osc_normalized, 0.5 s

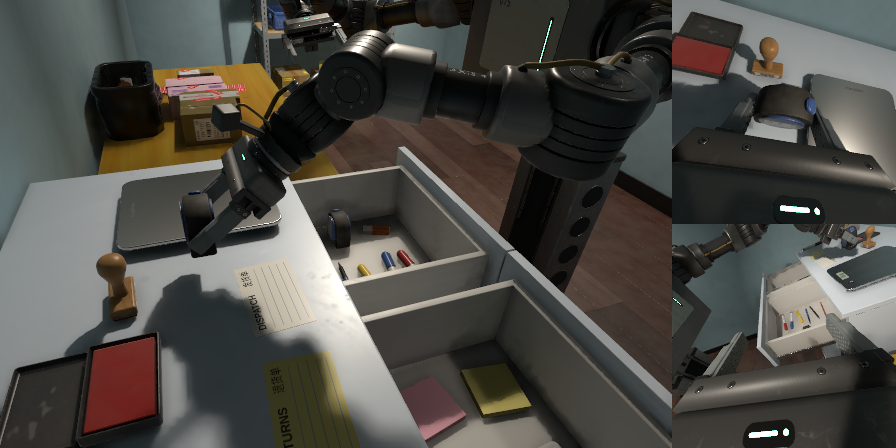R 488 -209 352, 0 96 -27, 99 -4 -13, 110. L 803 275 271, 77 -1 -64, -1 -100 0, 71. Camera 794 767 602, -28 -77 -58, -95 33 2

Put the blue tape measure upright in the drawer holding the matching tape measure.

[0.000, 0.000, 0.000, 0.000, 0.000, 0.000, -1.00, -0.568, -0.244, -0.010, -0.030, -0.146, -0.426, -0.04]
